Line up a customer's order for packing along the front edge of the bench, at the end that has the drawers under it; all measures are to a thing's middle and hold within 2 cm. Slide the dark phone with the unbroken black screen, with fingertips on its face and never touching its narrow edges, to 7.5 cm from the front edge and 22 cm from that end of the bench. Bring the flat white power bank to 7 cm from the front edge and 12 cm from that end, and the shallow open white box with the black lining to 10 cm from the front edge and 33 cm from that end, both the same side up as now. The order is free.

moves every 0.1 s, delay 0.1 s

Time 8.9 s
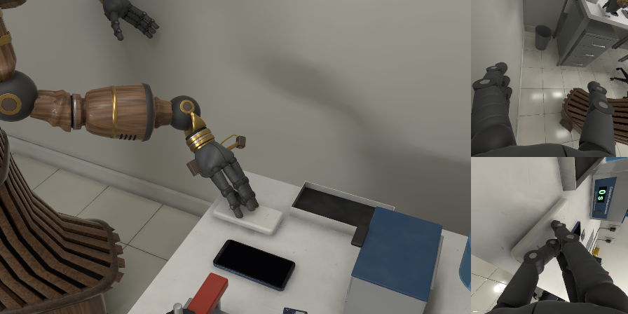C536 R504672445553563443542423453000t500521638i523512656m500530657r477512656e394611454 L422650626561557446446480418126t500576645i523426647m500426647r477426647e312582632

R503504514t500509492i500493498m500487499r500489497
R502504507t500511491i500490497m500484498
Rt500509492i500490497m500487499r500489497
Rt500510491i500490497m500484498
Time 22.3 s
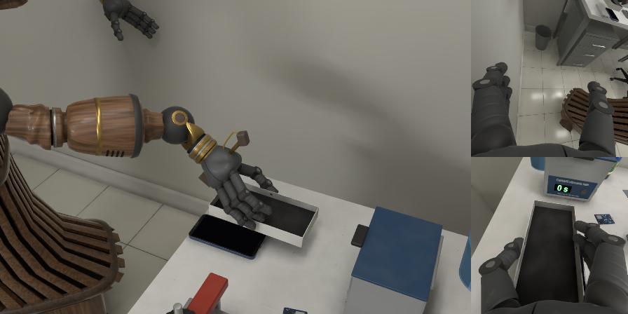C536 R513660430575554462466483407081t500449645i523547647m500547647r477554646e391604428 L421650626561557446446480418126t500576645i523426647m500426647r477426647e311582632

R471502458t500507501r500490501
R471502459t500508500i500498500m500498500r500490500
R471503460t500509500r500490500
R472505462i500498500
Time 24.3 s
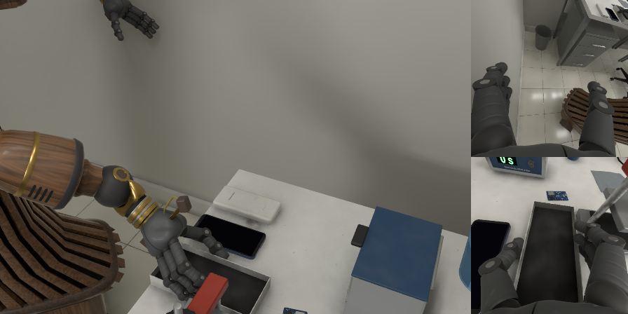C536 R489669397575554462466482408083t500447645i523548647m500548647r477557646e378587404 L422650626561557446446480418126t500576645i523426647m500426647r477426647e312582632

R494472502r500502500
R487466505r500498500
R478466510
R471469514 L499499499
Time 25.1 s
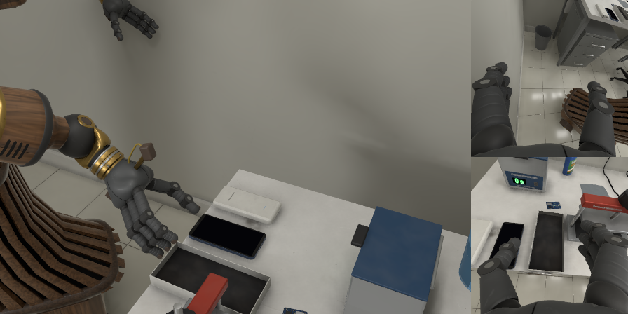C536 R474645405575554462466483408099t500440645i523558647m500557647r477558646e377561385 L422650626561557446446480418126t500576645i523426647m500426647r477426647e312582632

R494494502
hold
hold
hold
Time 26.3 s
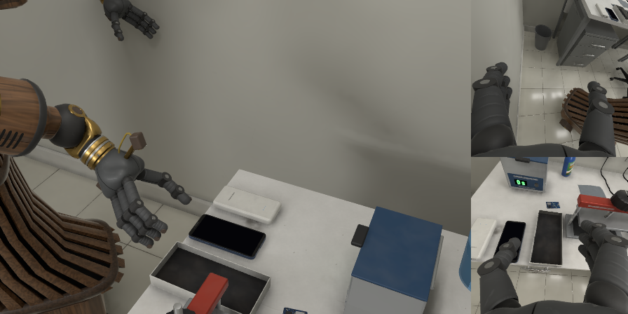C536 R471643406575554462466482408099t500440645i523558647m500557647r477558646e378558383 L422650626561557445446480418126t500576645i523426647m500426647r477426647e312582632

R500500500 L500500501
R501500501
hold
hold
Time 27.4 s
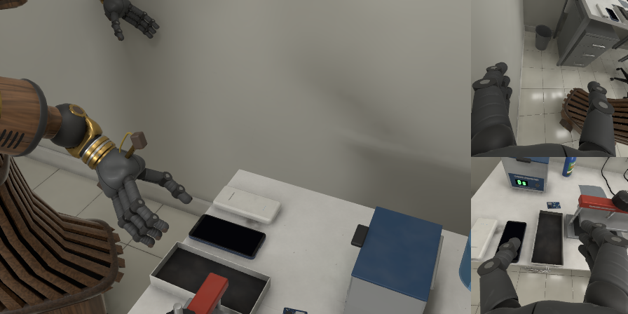C536 R472643407575554462466482408099t500440645i523558647m500557647r477558646e378558384 L422650626561557446446480418126t500576645i523426647m500426647r477426647e312582632

hold
hold
R498499498
hold
R500500499 L501500500
hold
hold
hold
hold
hold
R500500501
hold
hold
hold
R499500500
hold
L500500500
hold
hold
hold
R499499499
hold
hold
L501500500
hold
L498499500
L498499500
hold
L502500500
hold
L501500500
hold
hold
hold
R501500501
hold
hold
hold
hold
hold
R500500500
R501500501 L500500501
hold
hold
hold
hold
R500500500
R500500499
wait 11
R500500500
hold
hold
R498499499
R498499500
hold
R502500501
R502500501
hold
hold
hold
hold
L501500499
hold
hold
hold
L498499500
R499499500 L499499500
R500500500 L501500500
hold
L501500500
hold
hold
hold
hold
R501500500
hold
hold
hold
R499499500 L499499500
R501499501
R502500502
hold
hold
hold
hold
L500500500
hold
hold
R499499499 L499499499
hold
hold
hold
hold
hold
hold
R499500499
R500500500
hold
hold
hold
hold
hold
hold
L499499500
R500500501
hold
R501500500
hold
hold
hold
hold
hold
hold
hold
hold
hold
hold
R498499499
R498499499 L500500499
R499500499 L501500500
hold
R500500500
done
